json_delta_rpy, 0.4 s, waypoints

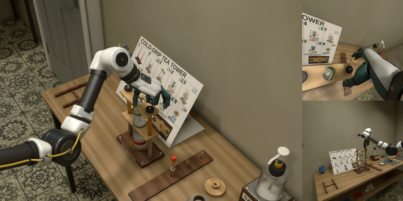R 518 -576 295, 0 0 -100, 21 -98 0, 89, tips 17 -4 125, 25 101 125, 6 99 126, -10 41 61, -22 40 55. Base. Camera -386 -773 1148, 72 15 -67, 21 -98 0

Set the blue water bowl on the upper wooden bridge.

{"arm": {"position": {"x": 17.0, "y": 30.3, "z": 47.1}, "rotation": {"roll": 0.0, "pitch": 0.1, "yaw": 0.0}, "grip": 0.98, "thumb": {"thumb_x": -0.8, "thumb_y": -3.4, "thumb_z": -0.4}, "index": {"index_x": -1.1, "index_y": 0.6, "index_z": 0.2}, "middle": {"middle_x": 0.2, "middle_y": 2.0, "middle_z": -0.4}, "ring": {"ring_x": 0.0, "ring_y": 0.0, "ring_z": 3.3}, "little": {"little_x": 1.0, "little_y": -1.1, "little_z": 3.8}}, "base": {"forward": 0.2, "left": 0.0, "turn_left": 0.0}}
